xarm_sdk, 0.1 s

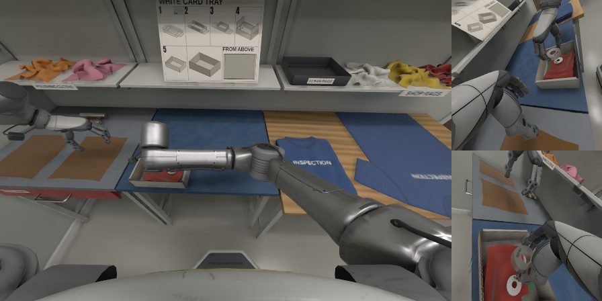R 514 300 117, 2 1 -100, 70 71 2, 50, tips 13 15 134, 26 81 136, 7 82 135, -11 75 131. L 545 542 172, 0 0 -100, -58 82 0, 75, tips 11 -6 134, 25 -96 135, 7 -97 135, -11 -97 132. Base. Head 0 50. Camera 132 5 630, 64 0 -77, 0 -100 0
right.set_servo_cartesian([514.1, 299.6, 116.7, 178.9, 0.2, 135.2])
right.set_gripper_position(409)
right.move_thumb(12.8, 15.5, 134.0)
right.move_index(25.8, 81.4, 135.5)
right.move_middle(7.1, 81.8, 135.3)
right.move_ring(-11.1, 75.3, 131.2)
left.set_servo_cartesian([544.8, 542.0, 171.6, 179.9, 0.2, -144.8])
left.set_gripper_position(612)
left.move_thumb(11.2, -5.6, 133.6)
left.move_index(24.6, -96.1, 135.1)
left.move_middle(6.5, -96.7, 135.4)
left.move_ring(-11.2, -97.4, 131.5)
base.move(0.0, 0.0, 0.0)
head.move(0.1, 50.0)

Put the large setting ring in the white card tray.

right.set_servo_cartesian([511.2, 319.0, 95.5, 178.5, 0.0, 135.2])
right.set_gripper_position(288)
right.move_thumb(11.8, 34.5, 131.0)
right.move_index(23.9, 68.5, 132.6)
right.move_middle(6.9, 74.7, 133.4)
right.move_ring(-11.1, 75.5, 131.2)
left.set_servo_cartesian([544.5, 542.0, 171.6, 179.9, 0.2, -144.8])
left.set_gripper_position(610)
left.move_thumb(11.1, -5.5, 133.6)
left.move_index(24.6, -96.2, 135.1)
left.move_middle(6.6, -96.6, 135.4)
left.move_ring(-11.2, -97.2, 131.5)
base.move(0.0, -0.3, 0.0)
